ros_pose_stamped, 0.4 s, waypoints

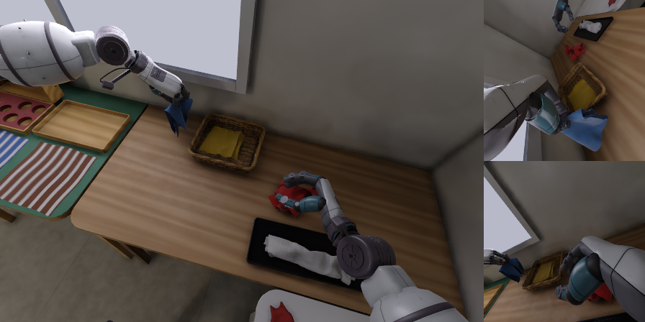R 676 -218 200, 3 86 -52, 100 -3 0, 37, tips 21 29 153, 30 87 154, 6 86 154. L 807 252 204, 38 9 -92, -21 98 1, 0, tips 20 -44 154, 30 -62 154, 6 -60 154. Base. Camera 319 -219 777, 54 22 -81, 46 -88 7
right_pose: {position: {x: 0.6758, y: -0.2175, z: 0.1998}, orientation: {x: -0.625, y: -0.606, z: -0.353, w: 0.343}}
right_gripper: {position: 0.0371}
right_thumb: {thumb_x: 0.0215, thumb_y: 0.0293, thumb_z: 0.1528}
right_index: {index_x: 0.0299, index_y: 0.0871, index_z: 0.1541}
right_middle: {middle_x: 0.0055, middle_y: 0.0865, middle_z: 0.1543}
left_pose: {position: {x: 0.8068, y: 0.2519, z: 0.2045}, orientation: {x: -0.104, y: 0.974, z: 0.024, w: 0.199}}
left_gripper: {position: 0.0000}
left_thumb: {thumb_x: 0.0197, thumb_y: -0.0443, thumb_z: 0.1539}
left_index: {index_x: 0.0295, index_y: -0.0618, index_z: 0.1545}
left_middle: {middle_x: 0.0056, middle_y: -0.0604, middle_z: 0.1537}
base: {forward: 0.0000, left: 0.0000, turn_left: 0.000}

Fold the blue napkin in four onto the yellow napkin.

right_pose: {position: {x: 0.6754, y: -0.2172, z: 0.1996}, orientation: {x: -0.623, y: -0.610, z: -0.351, w: 0.340}}
right_gripper: {position: 0.0373}
right_thumb: {thumb_x: 0.0216, thumb_y: 0.0290, thumb_z: 0.1528}
right_index: {index_x: 0.0298, index_y: 0.0872, index_z: 0.1541}
right_middle: {middle_x: 0.0056, middle_y: 0.0865, middle_z: 0.1543}
left_pose: {position: {x: 0.8092, y: 0.2475, z: 0.1795}, orientation: {x: -0.105, y: 0.973, z: 0.023, w: 0.204}}
left_thumb: {thumb_x: 0.0226, thumb_y: -0.0633, thumb_z: 0.1479}
left_index: {index_x: 0.0290, index_y: -0.0524, index_z: 0.1507}
left_middle: {middle_x: 0.0061, middle_y: -0.0566, middle_z: 0.1516}
base: {forward: 0.0001, left: 0.0000, turn_left: 0.000}
